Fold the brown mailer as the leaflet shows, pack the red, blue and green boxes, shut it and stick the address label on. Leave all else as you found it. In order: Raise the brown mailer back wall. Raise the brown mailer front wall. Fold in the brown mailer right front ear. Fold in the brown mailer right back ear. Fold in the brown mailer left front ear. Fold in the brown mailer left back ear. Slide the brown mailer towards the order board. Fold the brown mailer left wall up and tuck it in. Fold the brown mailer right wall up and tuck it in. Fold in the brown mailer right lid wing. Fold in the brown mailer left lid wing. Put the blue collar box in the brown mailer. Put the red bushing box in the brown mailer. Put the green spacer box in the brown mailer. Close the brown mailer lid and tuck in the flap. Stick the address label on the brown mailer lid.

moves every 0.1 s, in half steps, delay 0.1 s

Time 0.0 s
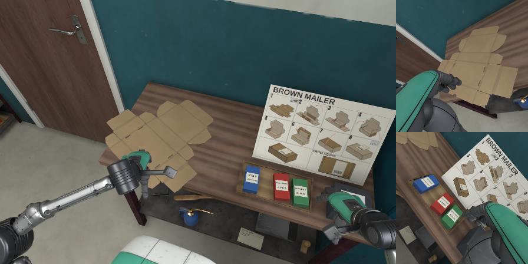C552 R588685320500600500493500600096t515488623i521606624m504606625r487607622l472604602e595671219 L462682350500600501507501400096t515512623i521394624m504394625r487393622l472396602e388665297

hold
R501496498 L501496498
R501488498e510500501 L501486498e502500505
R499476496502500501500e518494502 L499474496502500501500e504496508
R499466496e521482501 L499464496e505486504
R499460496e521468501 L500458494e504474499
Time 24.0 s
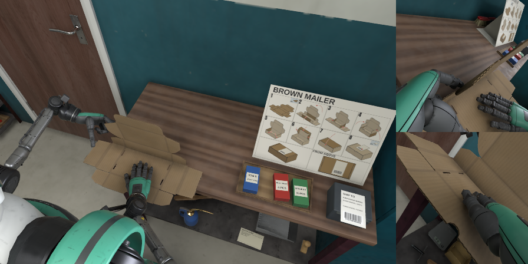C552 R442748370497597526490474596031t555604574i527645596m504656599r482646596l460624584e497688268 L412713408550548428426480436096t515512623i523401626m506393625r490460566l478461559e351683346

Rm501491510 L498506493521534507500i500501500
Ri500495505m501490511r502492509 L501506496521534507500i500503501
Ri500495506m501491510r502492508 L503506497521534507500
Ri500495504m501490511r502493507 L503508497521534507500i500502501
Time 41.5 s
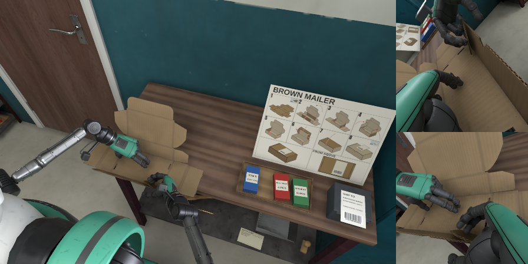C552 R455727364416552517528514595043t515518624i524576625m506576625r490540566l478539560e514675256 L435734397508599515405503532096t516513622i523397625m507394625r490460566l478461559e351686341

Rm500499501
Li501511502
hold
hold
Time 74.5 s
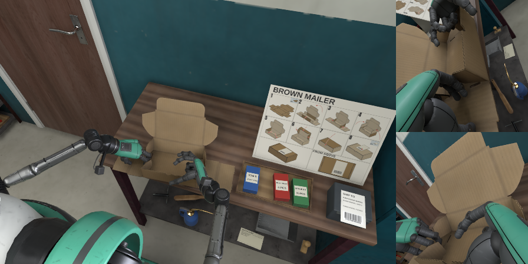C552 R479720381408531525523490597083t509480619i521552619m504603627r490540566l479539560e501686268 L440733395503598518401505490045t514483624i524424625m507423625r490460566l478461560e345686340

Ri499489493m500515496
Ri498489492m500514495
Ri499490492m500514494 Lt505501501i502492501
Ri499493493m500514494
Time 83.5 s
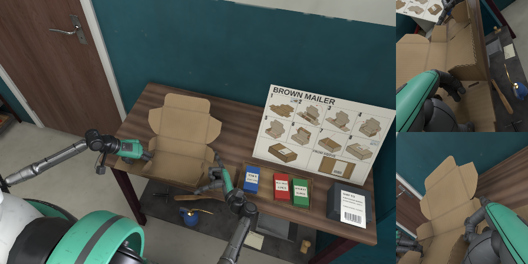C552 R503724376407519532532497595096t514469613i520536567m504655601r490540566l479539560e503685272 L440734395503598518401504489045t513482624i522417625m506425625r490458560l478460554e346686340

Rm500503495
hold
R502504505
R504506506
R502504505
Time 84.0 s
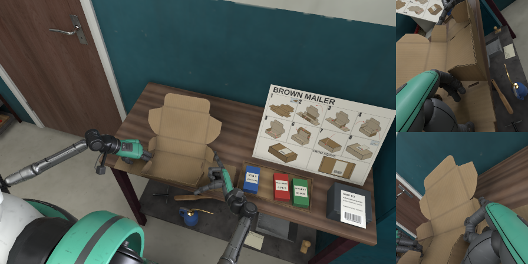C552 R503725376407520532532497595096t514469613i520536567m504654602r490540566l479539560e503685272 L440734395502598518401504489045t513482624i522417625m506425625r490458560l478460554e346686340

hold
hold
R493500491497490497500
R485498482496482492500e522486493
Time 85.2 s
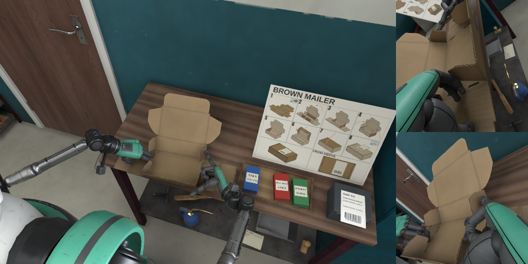C552 R497725375406526521522499598096t514469613i520536567m505657598r490540566l479539560e506683274 L440734395502598518401504489045t513482624i522417625m506425625r490458560l478460554e346686340

R517506517495522496500m499502497
R510506525493510495500m499500500
R504506529491502495500m499499502
R504506529489498494500
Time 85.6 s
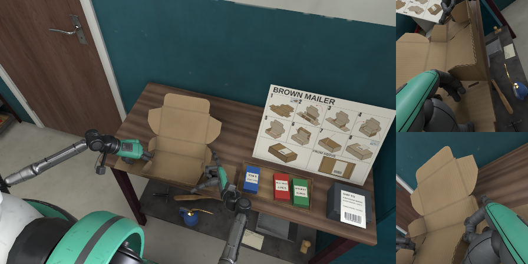C552 R500726379410530532534502594096t514469613i520536567m504657597r490540566l479539560e505684269 L440734395502598518401504489045t513482624i522417625m506425625r490458560l478460554e346686340

R503508529491496495500m500499501
R501508526491494495500t499503502m500498502
R496508522494488498500t499505503m500497503
R494506517496482499500t499506504m500498503
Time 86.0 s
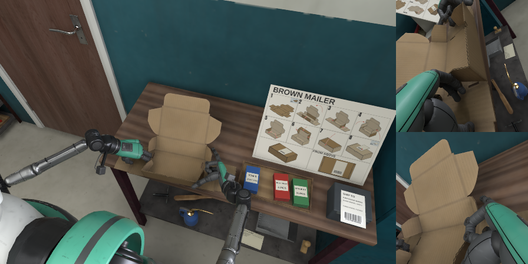C552 R500727383410535527531507595096t514468613i520536567m504655600r490540566l479539560e507682274 L441734395502598518401504489045t513482624i522417625m506425625r490458560l478460554e346686340

R489506513498478499500t499506504
R490506511501478498500m500499501
R493504508m500500499
R496504505500496500500t498500499m500500499
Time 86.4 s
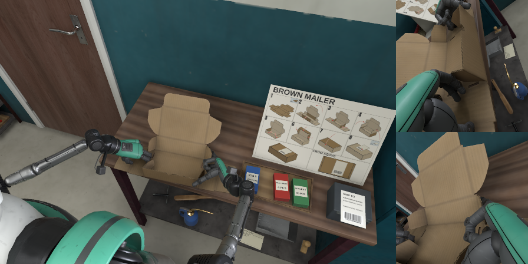C552 R499728385407535513517507598096t515473616i520536567m504653602r490540566l479539560e508680284 L441734395502598518401504489045t513482624i522417625m506425625r490458560l478460554e346686340

hold
Rt498500500m500500501
Rt498500500m500492508
R499502504t499501500m500489511
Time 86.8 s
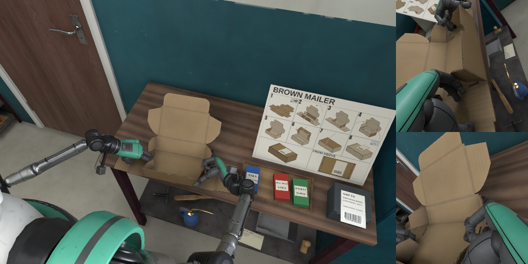C552 R498728385407535512516508598096t513470615i520536567m504654602r490540566l479539560e508680285 L440734395502598518401504489045t513482624i522417625m506425625r490458560l478460554e346686340

Rt499501500m500488511
Rt500502501m500488510
Rt500501501m500487510
Rt501501501m500487509
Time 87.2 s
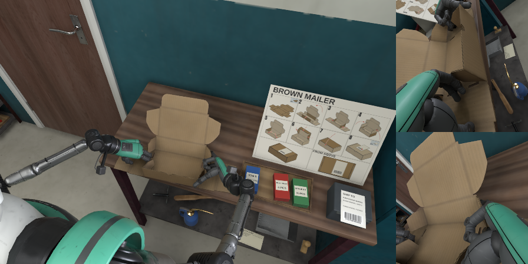C552 R499728385407535513517507598096t513469614i520536567m504643612r490540566l479539560e508680285 L441734395502598518401504489045t513482624i522417625m506425625r490458560l478460554e346686340

Rm500487509
Rt501502501m500487508 Lt502500500m500499500l500500501
hold
hold
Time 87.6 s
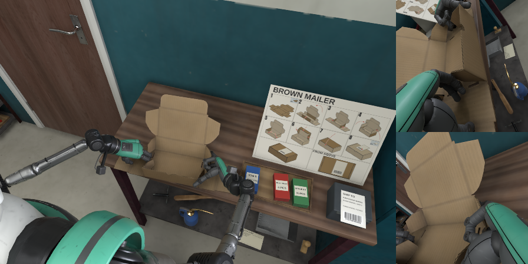C552 R499728385408535514518507598096t514469613i520536567m504638615r490540566l479539560e508680284 L441734395502598518401504489046t513482624i522418625m506425625r490458560l478460555e346686340

Lt502499500l501500500
Rt499503502m500512490 Lt502497500m500501500
Rt499504503 Li501496501r500500499l501500499
Rt498505503m501512489
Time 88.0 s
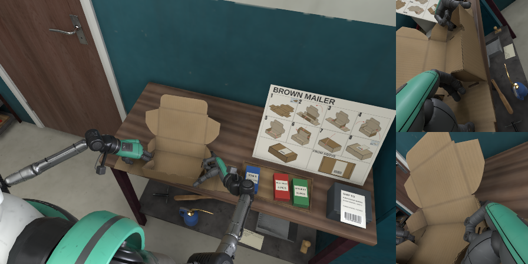C552 R499728385407535514517507598096t514469614i520536567m503643611r490540566l479539560e508680284 L441734395502598518401504489046t513482624i522417625m506425625r490458560l479460555e346686340

Rt499505503m501508492 Lr500500498
Rm500503497
Rt500502501m500501500 Lt503499500
Rt501500500m500500501 Li502496501r500500501
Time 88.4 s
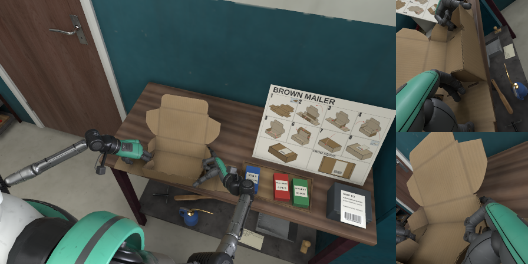C552 R498728385407535513516507598096t512472615i520536567m504653602r490540566l479539560e508680285 L441734395502598518401504489045t513482624i522417625m506425625r490458559l479460554e346686340

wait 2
Rt502501501
Ll500500501
Rt502501501
Rt502501501
R499502502502498501500t503501500
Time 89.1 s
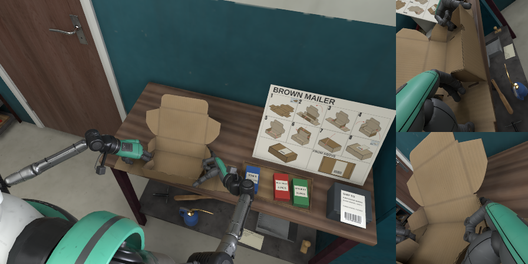C552 R498728385407535512516507598096t513471615i520536567m504653603r490540566l479539560e508680285 L441734395503598518401505489045t513482624i522417625m506425625r490458560l479460555e346686340

R499504496503496503500t503500500
R500504489504496506500
R501504485506496506500t502500500
R502504484506494506500t501500500
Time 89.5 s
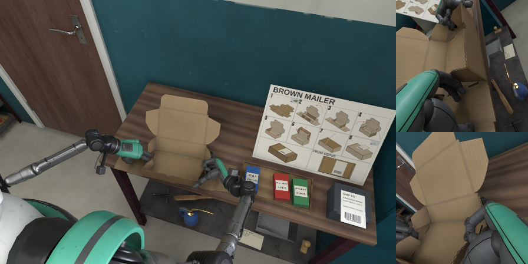C552 R498728383406533511513505599096t516471615i520536567m504653602r490540566l479539560e507680285 L441734395503598518401505489045t513482624i522417625m506425625r490458560l478460555e346686340

R502504484506494506500t498499499m501499501
R501506485506494506500t497498499m503499501
R499506491504496506500m504498502 Lt503500500m500499500
Rm505496504 Lr500500501
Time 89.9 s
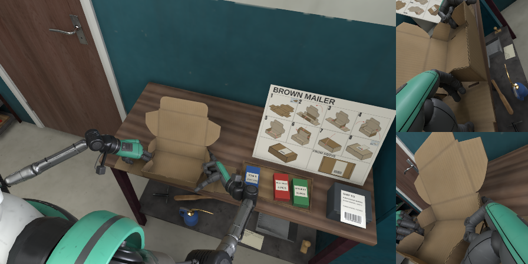C552 R499728380405529509510500600096t514470614i520536567m503655600r490540566l479539560e507681286 L441734395503598518401505490045t512482624i522417625m506425625r490458560l478460555e346686340

Rm506494506
R501502503500500500500m506493508 L501502503500500500500
Rt500498499
Rm503495506 Li501496500
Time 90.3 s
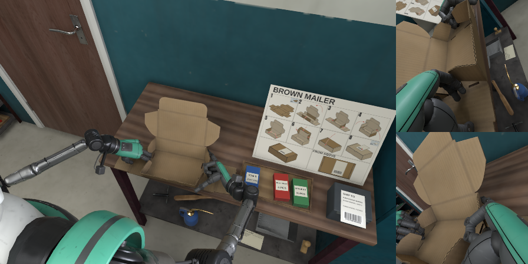C552 R499728380405529509510500600096t514471615i520536567m506653603r490540565l479539559e507681286 L441734395504598518401506490047t514482624i523415626m506424625r490458561l478460555e345686340

Rm501495506
Rm499495505
Rm497495506 Lt502495500i500501500m500502500
Rm496498502 Lt502488499i500505500m500505499r500500499
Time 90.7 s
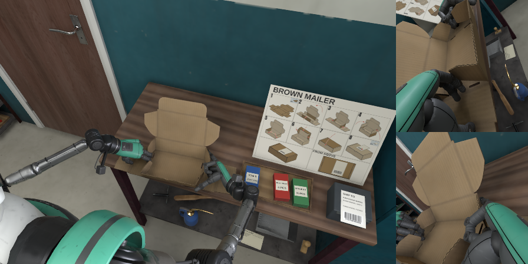C552 R499728380405529510510500599096t514472616i520536567m505652604r490540565l479539559e507681286 L441734395503598518401505490049t514483624i523413625m506424625r490458561l478460555e345686340

Rm496499501 Lt502483497i500507500m500507498r500500498l500499498
Rm498502497 Lt502484497m500505499r500500497
R497504497501498504500m502503496 L498510499499500504500t502488498i500504500m500501500l500499498
R494508492501496509500m505503496 L494524498497498508500t502492499i500503500m500498501r500499498l500499498
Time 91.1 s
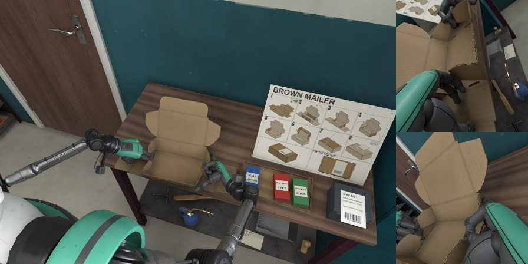C552 R499728380405529510510500600096t514472616i520536567m500655600r490540566l479539560e507681286 L440734395503598518401505490043t514481624i523414625m506431623r490458558l478459553e345686340

R493512489504494512500m508500499 L492528497499498510500t502495499i500502500m500496501r499499498
R496516492505496515500m509496504 L492530497t502498500i500501501m500496501
Rm507492509 L492520497497500508500t502501500i500500501m500496501r500500501l501501501
R494516498499500508500 L494506500t502502501r500501502l501501502
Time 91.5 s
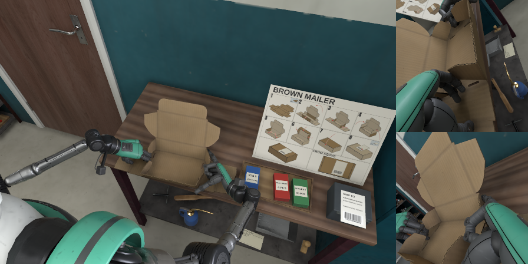C552 R499728379403523509508496600096t514472616i520536567m506656599r490540566l480539559e506680290 L440734395502598519401504489044t513480624i523413625m506427624r490457556l478458551e346686340

Rm502495507 L496486501i501499500m500498500r500501503l501501503
Rm499496506 L498460499498504506500t502503500i501501500
Rm496494507 L499432502497508501500t501501500i501502500m500501500l500500501
Rm494493507 L501420503494512500500t500504500i501510500m500498501r500500502l500501502
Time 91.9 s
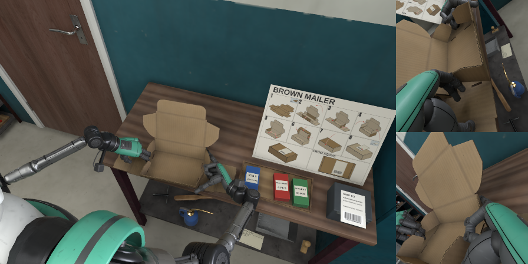C552 R499728379403522510509495599096t514472616i520536567m506655601r491540565l480539559e505681290 L439729394500599517400502491047t515481624i523413625m506424625r490458560l479459554e345685341

Rm492495505 L504416501492514499500i500510500
L504434501494512500500t500503500r500500502
Rm498495504 L504466501496506499500r500500502l500500502
L501494503r500500502
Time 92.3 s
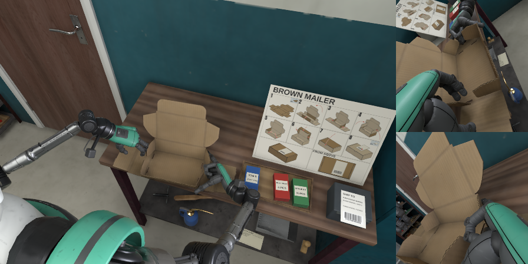C552 R499728379403522510509495599096t514472616i520536567m498652603r491540565l480539559e505681290 L440714394502599513400502499046t515484624i524423625m506423626r490459562l478460556e345681347

Lr500500502
R501502503500500500500 L501500503r500500502l501500502
hold
L502500501r500501501
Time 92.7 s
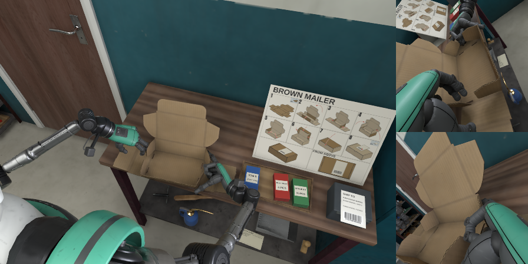C552 R499728380404525510509494599096t514472616i520536567m498651604r491540565l480539559e505681290 L440714394502599513400503499046t515484624i523423625m506423626r490459565l478460559e345681347

Rm511499502 Lr500501501
Rm511497505
Rm511496506
Rm511496505
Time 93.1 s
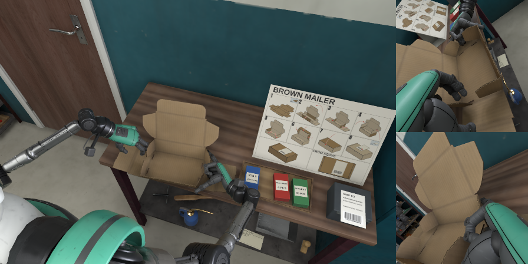C552 R499728380403524510509495599096t514472616i520536567m502652604r491540565l480539559e505681290 L440713394502599513400502499046t515484624i523423625m506423626r490459566l479460559e345681347

Rm511498502
Rm510503496
R499506497499498504500m507504494 L502494501500502500500
R496512494497498508500m501504494 L502480501498504499500
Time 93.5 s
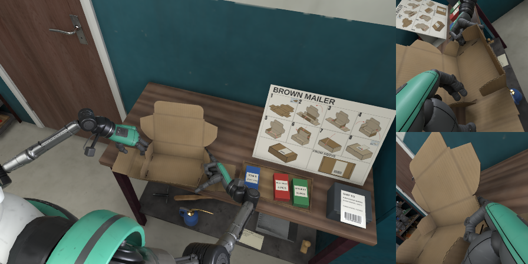C552 R499728380403523510509495599096t514472616i520536567m510654602r490540565l480539559e505681290 L440714394502599513400502500046t515484624i523423625m506423626r490460566l479460559e345681347

R494516492497498509500m494504494 L497466503496510494500
Rm489504494 L484460509493516485500
Rm488504494 L471460517492522476500
Rm496503496 L463472521491524471500
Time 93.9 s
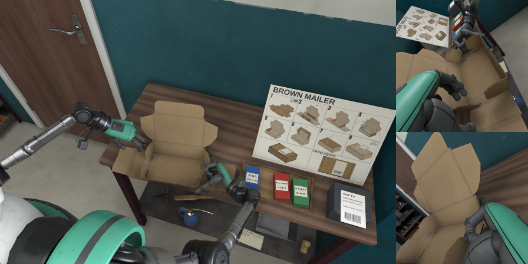C552 R499728380403521510509495599096t514472616i520536567m501656600r490540566l480539559e505680291 L438707395510599509401509508046t515484624i523423625m506423626r490460566l479460559e344680349

Rm503500500 L465482519492520474500
Rm505497504 L481494512495510483500
Rm504496505
Rm502497504
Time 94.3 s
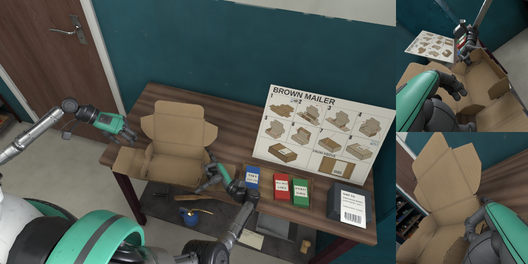C552 R499728379403522510508494599096t514472616i520536567m502655600r490540566l480539559e505680291 L433703397526597503405525518046t515484624i523423625m506423626r490460566l479460559e339679348

L502500501
R498510495 L494508492497494501500
R508500494494500506500 L475524468492482497500
R524486494494502500500 L458542445487470493500
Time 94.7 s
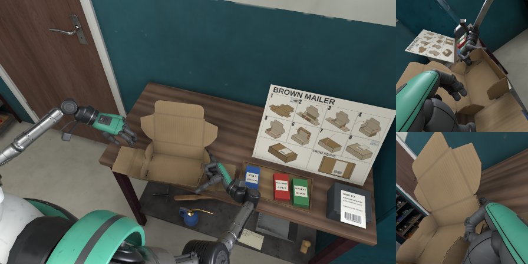C552 R499728379403522509508495600096t514472616i520536567m504653603r490540566l480539559e505680291 L432704396526597503404525515046t515484624i523423625m506423626r490460566l479460559e338679347

R539472486496504488500 L450548433486464493500
R540462483499504480500 L456542440487466493500
R524474487498500487500m500500499 L475524463492480497500
hold
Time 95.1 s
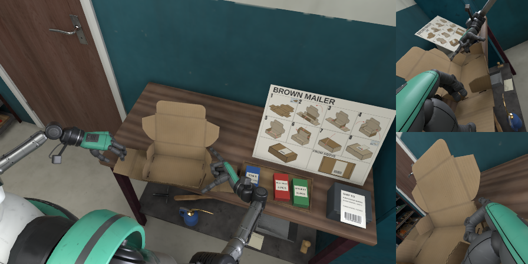C552 R506723377406531510509496599096t514471616i520536567m504653603r490540566l479539560e509679284 L423713384530595501405530490046t515484624i523423625m506423626r490460566l479460559e325681330

hold
hold
hold
hold
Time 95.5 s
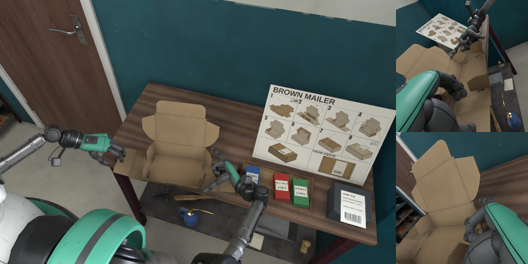C552 R506723377405531509509497600096t514471616i520536567m504653602r490540566l479539560e510679283 L423713384530595500405530489046t515484624i523423625m506423626r490460566l479460559e323681328

R499488496501498492500 L491506484498492499500
R501476492500496483500 L482516472495486496500
R501470490499496478500 L476522466493482495500
R500470489499496478500 L477524462493482495500
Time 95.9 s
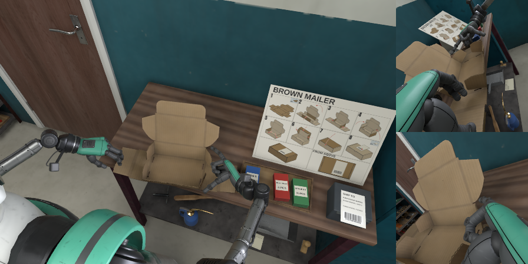C552 R506720376408538508507497600096t514471615i520536567m504653602r490540566l479539560e512678280 L421715381531595500406531483046t515484624i523423625m506423626r490460566l479460559e321681324

R496470494501490475500 L475536446491476490500
R492470499503482469500 L473550429486472485500
R490472505503478467500 L470558417485468482500
R489474507503476467500 L473554420487470483500e485478393
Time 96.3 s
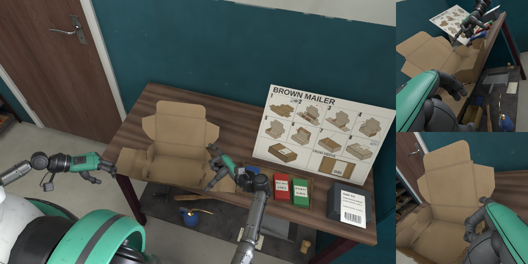C552 R506715375417555500498495600096t514471615i520536567m504653602r490540566l479539560e516675275 L416723369539592499414536465046t515484624i523423625m506423626r490460566l479460559e315679309

R489478507503476467500 L483536447491480488500e493484430
R487480508505474468500
R485486507508474471500 L500502500
R480490508510474472500
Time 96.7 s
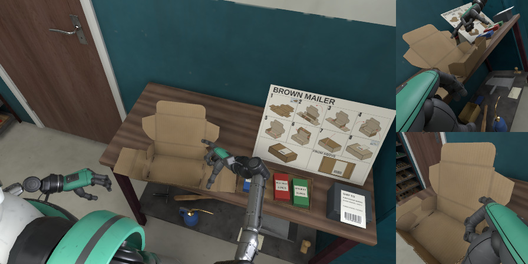C552 R503711375432573489479495598096t514471615i520536567m504653602r490540566l479539560e520670278 L413729360545589500421540453046t515484624i523423625m506423626r490460566l479460559e312676295

R478492507512474472500
R477492505512474472500
R477494505514474473500 L501500498
R477496505514472473500
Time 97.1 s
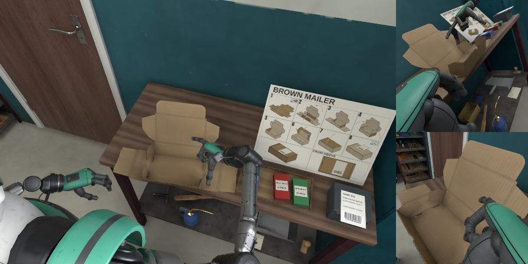C552 R500710377450585485461494592096t514471615i520536567m504653602r490540566l479539560e521668281 L413729360545589499421539453046t515484624i523423625m506423626r490460566l479460559e312676295

R476496506514472473500
R475496506514474473500
R475496504514474473500
R478496503513476475500
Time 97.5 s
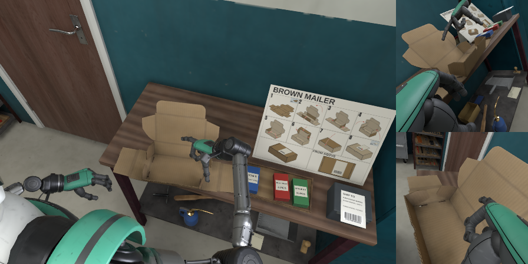C552 R496710378471595486443495582096t514471615i520536567m504653602r490540566l479539560e522667283 L413730360545589499421539453046t515484624i523423625m506423626r490460566l479460559e312676295

R485498501510484484500
R493498502505494493500
R500500500
hold
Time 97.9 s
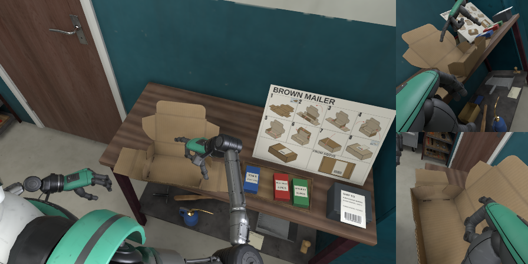C552 R494710378482598489435497576096t514471615i520536567m504653602r490540566l479539560e522667284 L413729360545589499421539453046t515484624i523423625m506423626r490460566l479460559e312676295

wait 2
R498498499 L499498497
R499498497
R499498497 L499498497
hold
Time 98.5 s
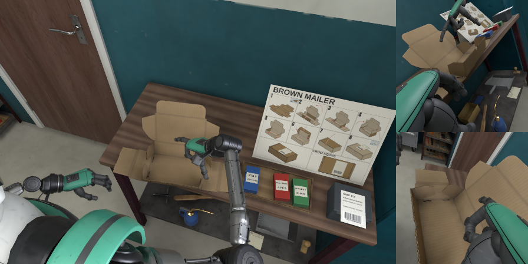C552 R493710378482598489435497576096t514471615i520536567m504653602r490540566l479539560e522667284 L413729360545589499421539453046t515484624i523423625m506423626r490460566l479460559e312676295

hold
L500500500
Rt501520509i500501528m502459523
Rt501517508i502523554
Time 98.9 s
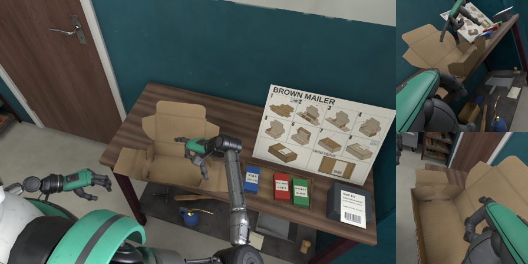C552 R493710378482598489435496576096t514472616i520535568m504651604r490540566l479539560e522667284 L413729360545589499421539453046t515484624i523423625m506423626r490460566l479460559e312675295

Ri504564553m502470513
Ri504567526m501486503
Ri501539502
Ri500515496m500495501
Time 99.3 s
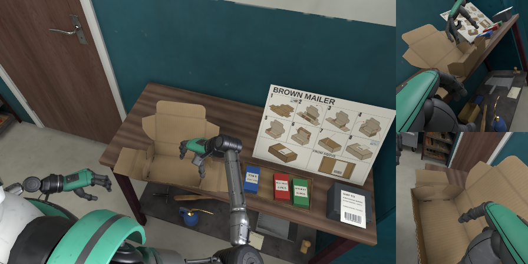C552 R493710378482598489435496576096t515488623i524597627m506610625r490540566l479539560e522667284 L413729360545589499421539453046t515484624i523423625m506423626r490460566l479460559e312675295

hold
hold
hold
R487502500506486494500
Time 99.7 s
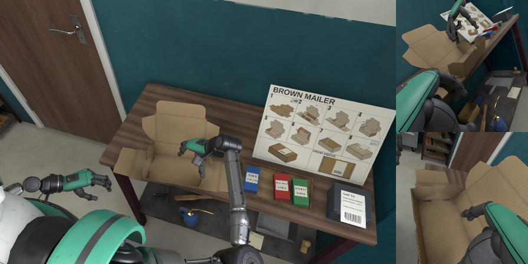C552 R493710378482598489435496576096t515488623i523605625m506607625r490540566l479539560e522667284 L413729360545589499421539453046t515484624i523423625m506423626r490460566l479460559e312675295

R474506501512474490500
R468508501515466486500
R468510501517466487500
R468510499517466487500
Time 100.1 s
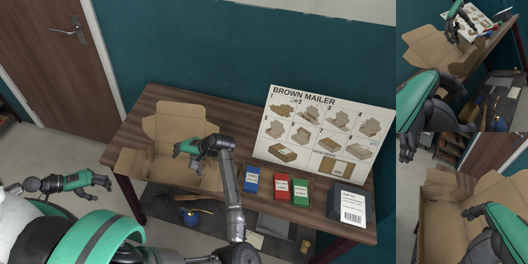C552 R489711378490599495422496563096t515488623i523605625m506607625r490540566l479539560e521667285 L413729360545589499421539453046t515484624i523423625m506423626r490460566l479460559e312676295

R468510499515468486500
R470510500515468486500
R469514497515468486500
R474530495514470490500
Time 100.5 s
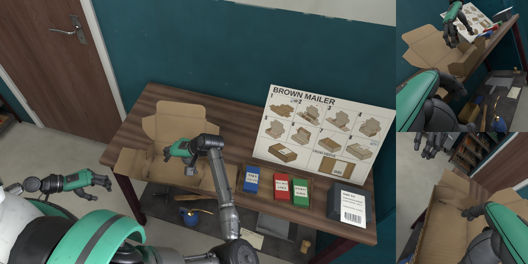C552 R483713379500600505410498543096t515488623i523605625m506607625r490540566l479539560e520669287 L413729360545589499421539453046t515484624i523423625m506423626r490460566l479460559e312675295

R478548490511474493500
R486566486508480494500
R489572483507484498500
R492560480504488499500
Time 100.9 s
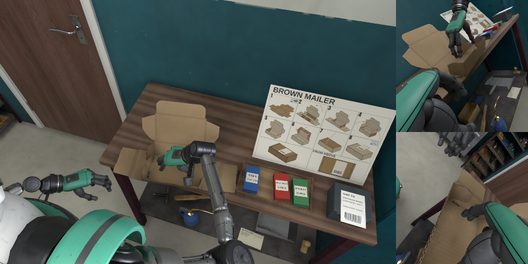C552 R479724377504599513404500527096t515488623i523605625m506607625r490540566l479539560e517671287 L413729360545589499421539453046t515484624i523423625m506423626r490460566l479460559e312675295

R492542474
R491520478501500498500
R489508483500506500500
R485500488502508501500
